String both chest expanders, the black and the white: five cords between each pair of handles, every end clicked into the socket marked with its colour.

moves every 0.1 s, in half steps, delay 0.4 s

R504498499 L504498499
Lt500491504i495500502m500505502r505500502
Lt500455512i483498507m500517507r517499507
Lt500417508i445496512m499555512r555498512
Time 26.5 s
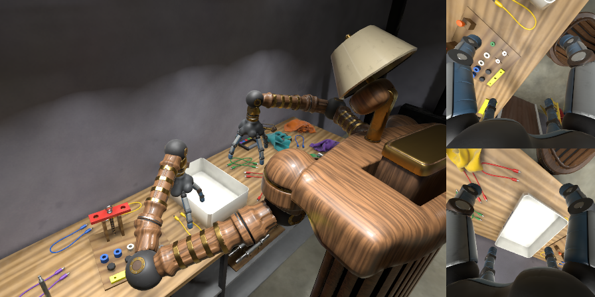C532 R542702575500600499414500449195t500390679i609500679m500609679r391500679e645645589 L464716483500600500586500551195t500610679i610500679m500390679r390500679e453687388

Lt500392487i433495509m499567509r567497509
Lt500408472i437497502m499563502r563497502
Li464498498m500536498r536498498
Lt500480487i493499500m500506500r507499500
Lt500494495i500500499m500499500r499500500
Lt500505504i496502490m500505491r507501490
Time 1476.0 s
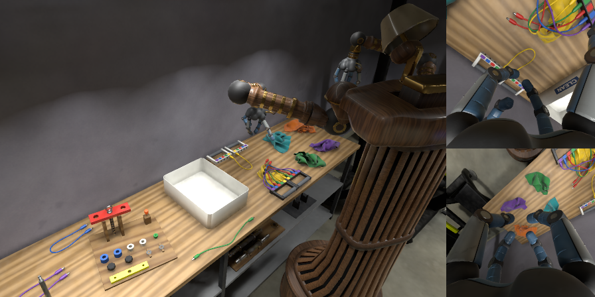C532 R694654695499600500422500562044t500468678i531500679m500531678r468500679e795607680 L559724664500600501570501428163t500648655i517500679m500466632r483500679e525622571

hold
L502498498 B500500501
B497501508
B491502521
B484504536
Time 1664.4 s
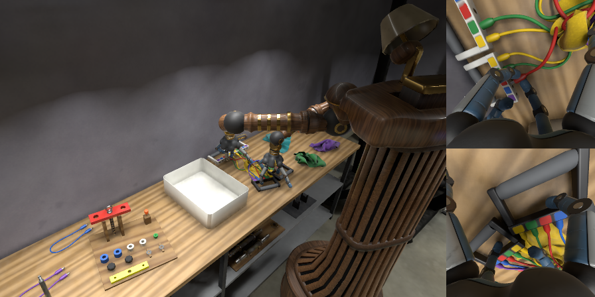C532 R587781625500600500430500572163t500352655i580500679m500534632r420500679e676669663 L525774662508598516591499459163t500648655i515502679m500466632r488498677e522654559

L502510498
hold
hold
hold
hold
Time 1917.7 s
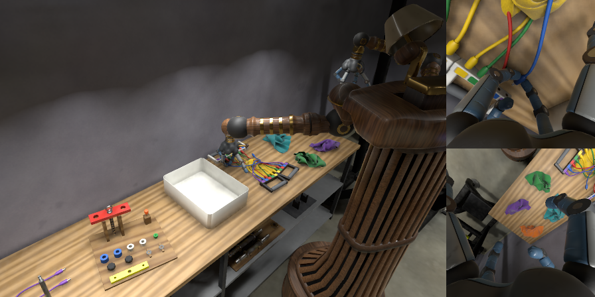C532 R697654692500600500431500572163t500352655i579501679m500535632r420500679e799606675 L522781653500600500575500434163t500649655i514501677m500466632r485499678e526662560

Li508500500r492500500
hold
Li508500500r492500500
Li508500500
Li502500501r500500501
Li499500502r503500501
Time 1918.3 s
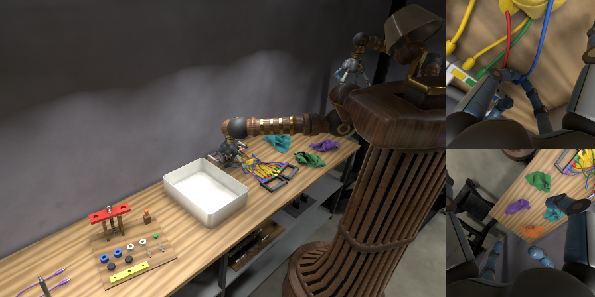C532 R697654691500600500431500572163t500352655i579501679m500535632r420500679e798606675 L522782653500600500575500433163t500649655i514501677m500466632r484499677e526662560

Li496499501r503501501
Li497499501
Li497499500
hold
Li499500500
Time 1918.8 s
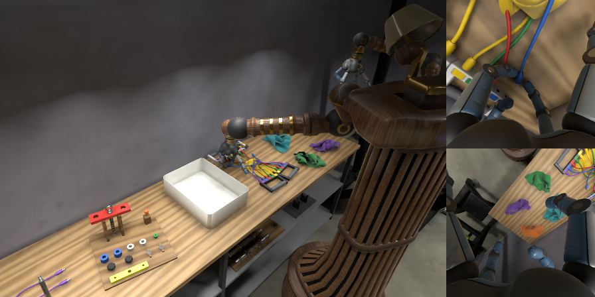C532 R697654691500600500431500572163t500352655i579501679m500535632r420500679e798606675 L522782653500600500575500433163t500649655i523501678m500466632r478499678e526662560

hold
hold
L506498499500492502500i501501501
L508498497500482502500
L508498497500480500500i502501501
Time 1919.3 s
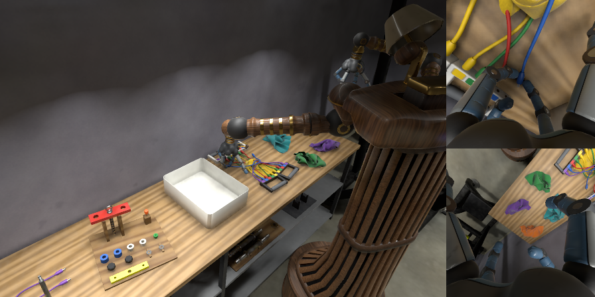C532 R697654691500600500431500572163t500352655i579501679m500535632r420500679e798606675 L522782653500600500575500433163t500649655i519500679m500466632r480500678e526662560

L506500497500482500500i503501501
Li504501501
Li505500502
L504500497500500500500i506500502
Li506499503
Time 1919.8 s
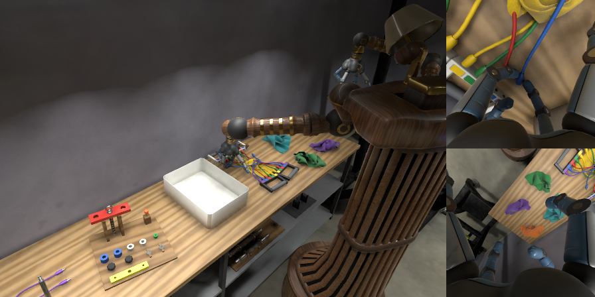C532 R697654691500600500431500572163t500352655i579501679m500535632r420500679e798606675 L523782652499600500581500442163t500649655i519500679m500466632r480500678e526662560

hold
L502498500i506500504
hold
L502500500i505501503
hold
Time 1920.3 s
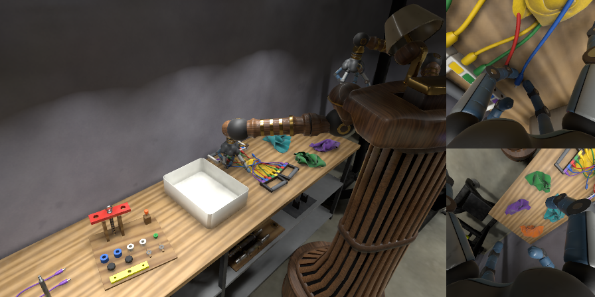C532 R697654691500600500431500572163t500352655i579501679m500535632r420500679e798606675 L523782652500600500584500445163t500649655i520500678m500466632r480500678e526663559

Li505501502
Li505501501r508500499
Li492500499r512500496
Li486500494r512500495
Lr514500493
Lr515500492
Lr515500491
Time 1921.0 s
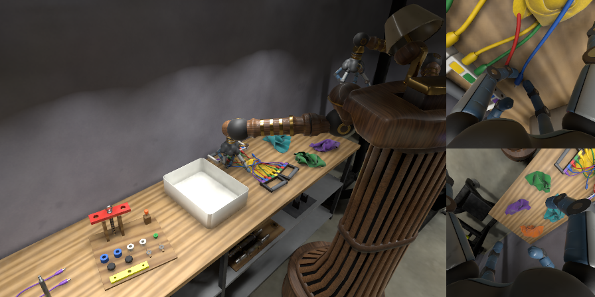C532 R697654691500600500431500572163t500352655i579501679m500535632r420500679e798606675 L523782652500600500584500445163t500649655i520500679m500466632r481500678e526663559

hold
Lr513500492
Lr512500492
hold
hold
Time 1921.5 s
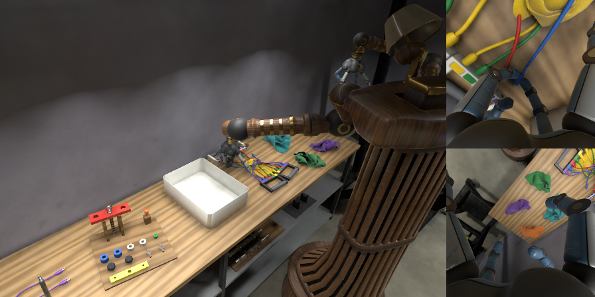C532 R697654691500600500431500572163t500352655i579501679m500535632r420500679e798606675 L524782652500600500584500445163t500649655i517500679m500466632r489500676e526663559

L502492498
L502482498
L502476500e499486504
L502478500e499486506
L504486499e499492508
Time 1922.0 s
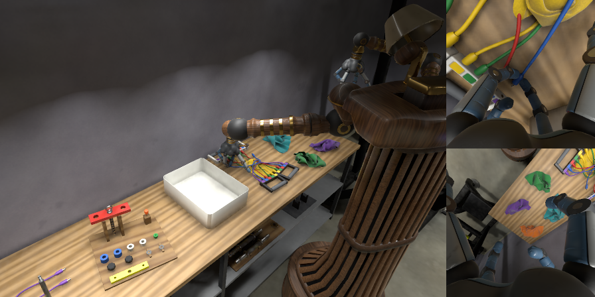C532 R697654691500600500431500572163t500352655i579501679m500535632r420500679e798606675 L524782652500600500584500445163t500649655i517500679m500466632r490499676e526663559

hold
hold
L500496498
hold
hold
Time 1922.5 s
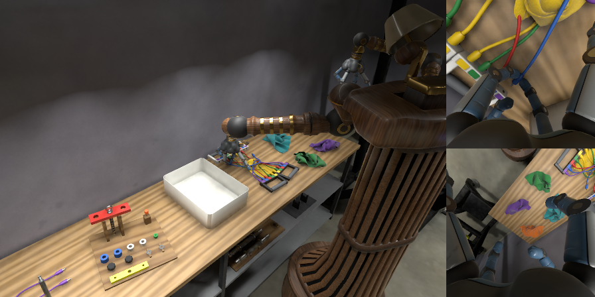C532 R697654691500600500431500572163t500352655i579501679m500535632r420500679e798606675 L524778652499600500584500445163t500649655i518501679m500466632r490499675e526659559

hold
L502486500
L500474502502496500500
L497476507508484499500
L494486511514474498500
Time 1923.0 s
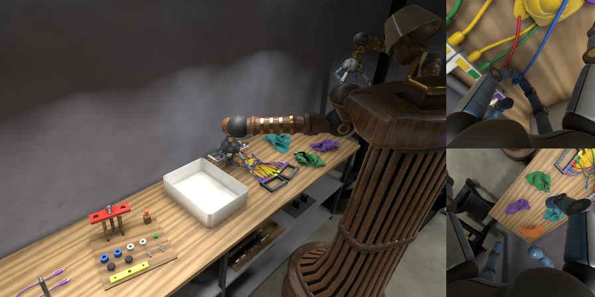C532 R697654691500600500431500572163t500352655i579501679m500535632r420500679e798606675 L523778652500600500584500445163t500649655i518501679m500466632r490499675e526659559

L492494515516470498500
L490496518518470497500e502516484
L490498516518470497500
L490498516518468497500
L492498515518468497500
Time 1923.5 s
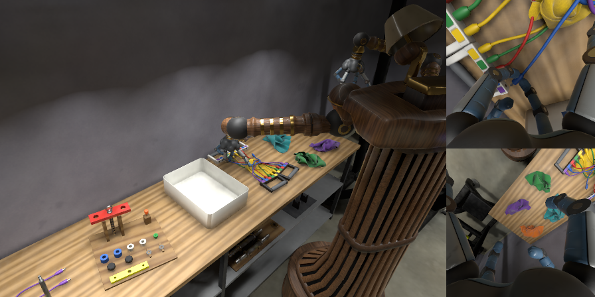C532 R697654691500600500431500572163t500352655i579501679m500535632r420500679e798606675 L522773655500600507591503458163t500649655i518501679m500466632r490499675e525659555

L492498517518468497500
L490500516516468498500e504520487
L490500518518470499500
L492498517518470499500
L494500515516470498500
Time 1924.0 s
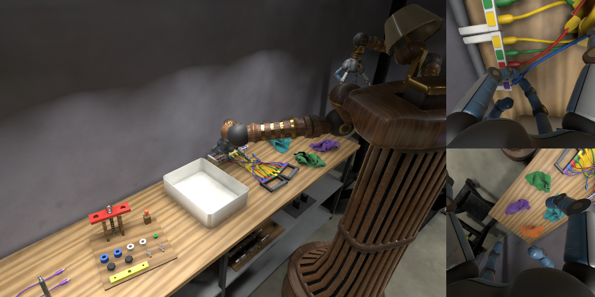C532 R697654691500600500431500572163t500352655i579501679m500535632r420500679e799606675 L519773660499597522599504488163t500649655i518501679m500466632r490499675e526664548

L496504511512480498500
L499510504506490501500
L500506500
hold
hold
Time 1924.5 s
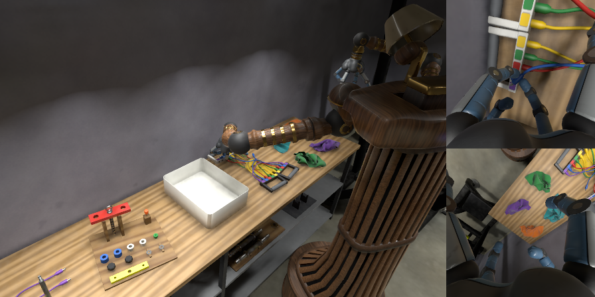C532 R697654691500600500431500572163t500352655i579501679m500535632r420500679e798606675 L516774666493593535598501518163t500649655i518501679m500466632r490499675e528671543

hold
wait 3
L496500499502498498500
L492500497
L493502497502498498500
L498504498504498497500
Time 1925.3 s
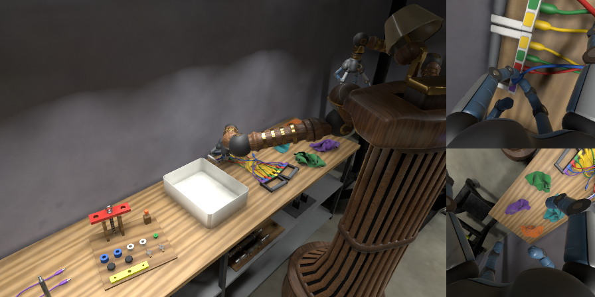C532 R697654691500600500431500572163t500352655i579501679m500535632r420500679e798606675 L515775666491593536598501520163t500649655i518501679m500466632r490499675e528674542

L500504498504500499500e502504500
L500506498504500501500
L502510498
L502510498502500502500
L502512498504500501500i486498493r507501496
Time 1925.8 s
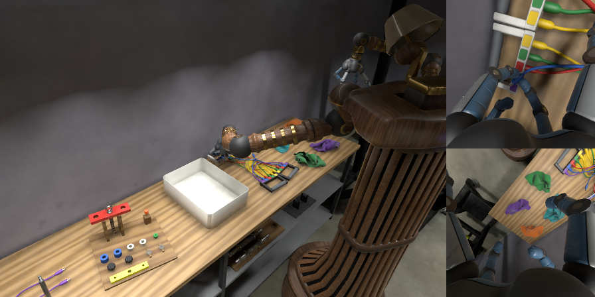C532 R697654691500600500431500572163t500352655i579501679m500535632r420500679e798606675 L514776666493592539598498522163t500649655i518502679m500466632r491499674e529675541

L502512498
L502512498502500500500i483498492r503501499
L502512498i482498491r501501500
hold
Lr500500501
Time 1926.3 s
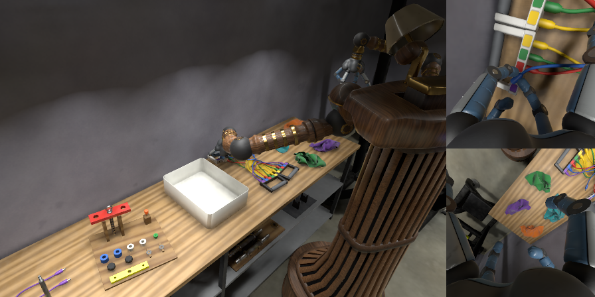C532 R697654691500600500431500572163t500352655i579501679m500535632r420500679e798606676 L514777666492590542598499522163t500649655i522502681m500466632r496499671e530677539

hold
hold
L502512498502500502500
L504514497507500503500
hold
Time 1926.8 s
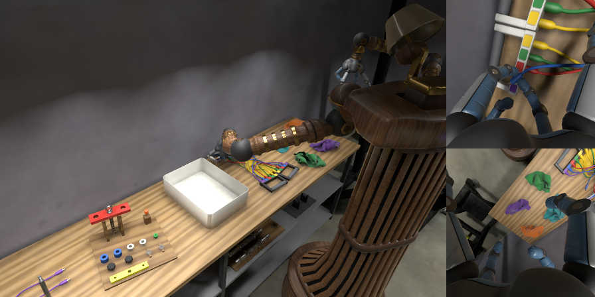C532 R698654691500600500431500572163t500352655i579501679m500535632r420500679e798606676 L514777666492590543598499522163t500649655i522503681m500466632r496499670e530678538

hold
hold
L502506498
L502500498
L502494498
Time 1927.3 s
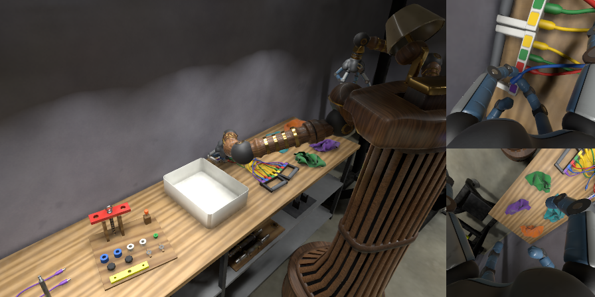C532 R698654691500600500431500572163t500352655i579501679m500535632r420500679e798606676 L514777666490588547598499521163t500649655i522502681m500466632r496499670e531679536

L502490498e495490509
L502492498500500500500
Li486498493r506501497
Li489499494r508501495
Li491499496r508501495
Li493500496
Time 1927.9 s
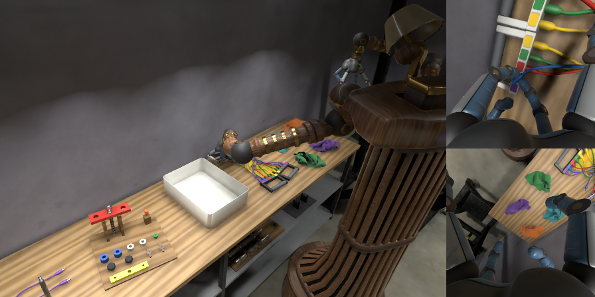C532 R697654692500600500431500572163t500352655i579501679m500535632r420500679e798606676 L514776666491588546598499522163t500649655i518502680m500466632r491499674e530678536

hold
hold
L502500500497492496500
L502500502493486491500
L502500502490482489500
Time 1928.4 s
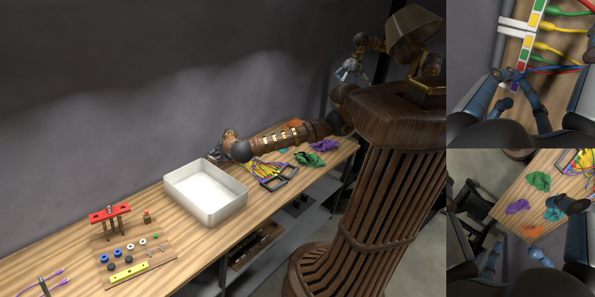C532 R697654691500600500431500572163t500352655i579501679m500535632r420500679e798606676 L514775666491588546598499522163t500649655i515501678m500466632r491499674e530678535

L502500502492480489500
L504502499
L504506497500496500500
L504510497502498502500
L504512497504500499500
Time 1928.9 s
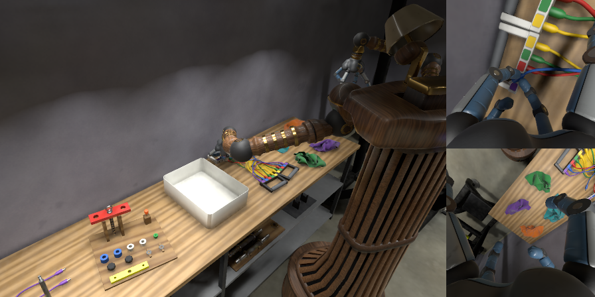C532 R697654691500600500431500572163t500352655i579501679m500535632r420500679e798606676 L513775666492590542595495530163t500649655i515503678m500466632r492499674e530678538

L504514497504500499500
L502516500502500502500
L504518499502500502500e503508506
L504520497502500500500r505500497
L502518498502500500500i488498494r503500499
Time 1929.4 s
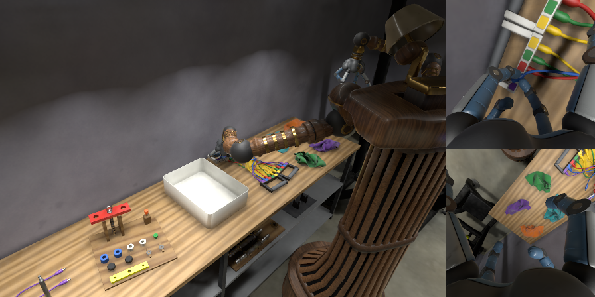C532 R698654691500600500431500572163t500352655i579501679m500535632r420500679e798606676 L513776666491590542593492536163t500649655i516503678m500466632r492499673e531679538

L502518498i485497493r500500501
L502516498500500500500
L502514498500500500500
L502514498500500500500
hold
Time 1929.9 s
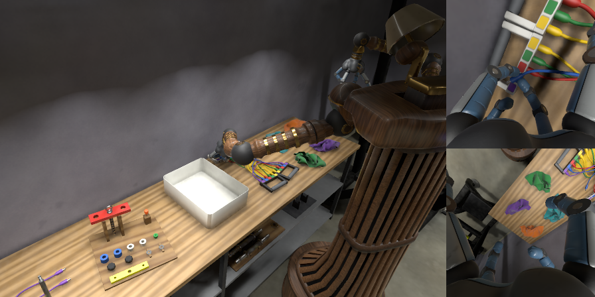C532 R698654691500600500431500572163t500352655i579501679m500535632r420500679e798606676 L514777666491588546593492535163t500649655i521504680m500466632r495499671e531681536

hold
L502514498502500500500r497500503
L502516498506500501500
hold
hold
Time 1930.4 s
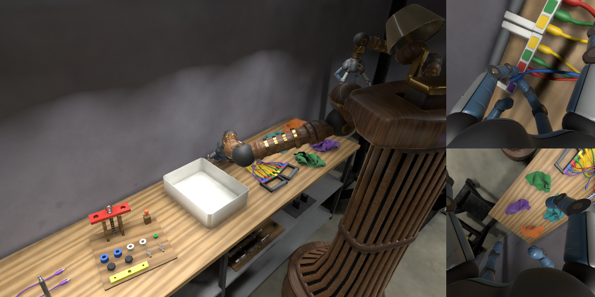C532 R698654691500600500431500572163t500352655i579501679m500535632r420500679e798606676 L514778666490588547593492535163t500649655i522504680m500466632r497499670e532682535

hold
L502508500
L502500500
L500494498
L500490498r499501502
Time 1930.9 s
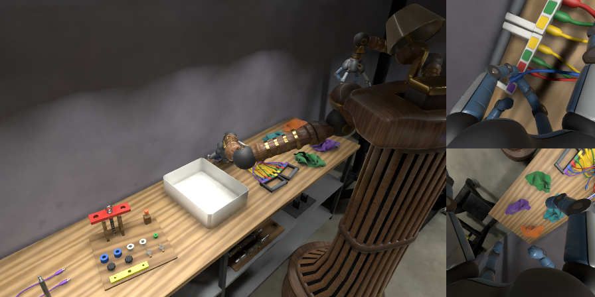C532 R698654691500600500431500572163t500352655i579501679m500535632r420500679e798606676 L514778666490586550593491535163t500649655i523504681m500466632r497499670e533684533

L502492498i485497493r502501500
Li487498494r506501497
Li489499495r508501495
Li491499495r509501494
hold
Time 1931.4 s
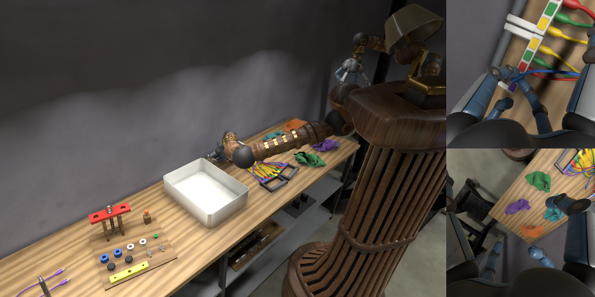C532 R697654692500600500431500572163t500352655i579501679m500535632r420500679e798606676 L513776666490586549593491535163t500649655i518503679m500466632r492498674e533683532

hold
hold
L504498499493498497500
L504496499487494494500e487480536
L502498500487494496500
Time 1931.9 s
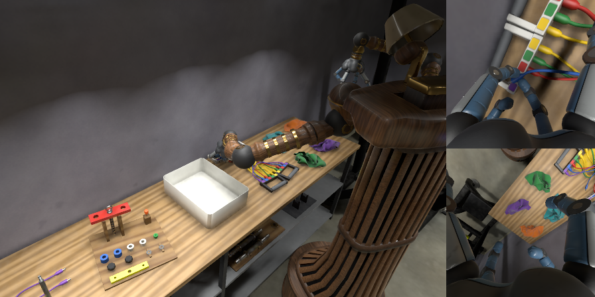C532 R697654692500600500431500572163t500352655i579501679m500535632r420500679e798606676 L513776666490586549593491535163t500649655i518503679m500466632r493498673e533683532

L502500500490496498500
L502502498496498499500
L502506498502500500500
L502510498504500499500
L502510498504500499500
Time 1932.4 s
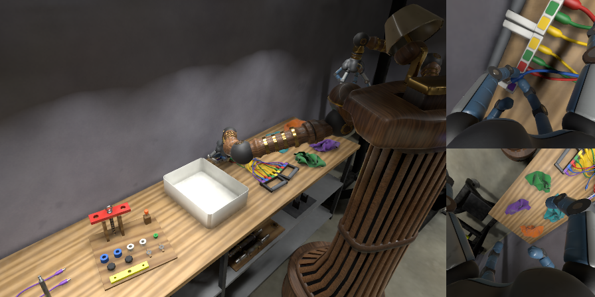C532 R697654692500600500431500572163t500352655i579501679m500535632r420500679e798606675 L514776666491590542592491539163t500649655i519503679m500466632r493498673e531680537

L502512498504500501500
L502514498504500501500
L502516498r505500497
L502516498502500502500i487498494r504500498
L502516498502500502500i485497493r502500499
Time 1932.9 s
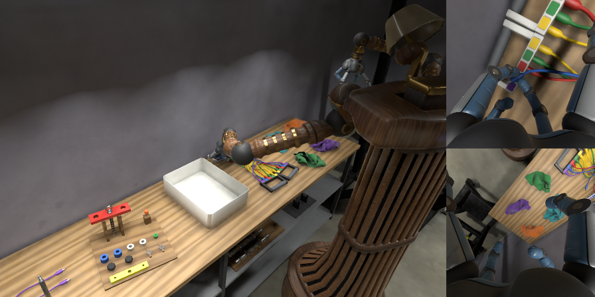C532 R697654691500600500431500572163t500352655i579501679m500535632r420500679e798606676 L514776666491589544592489539163t500649655i520504680m500466632r495499672e531681536

L502514498502500500500r500500501
L502514498502500500500
hold
L502514498500500500500
hold
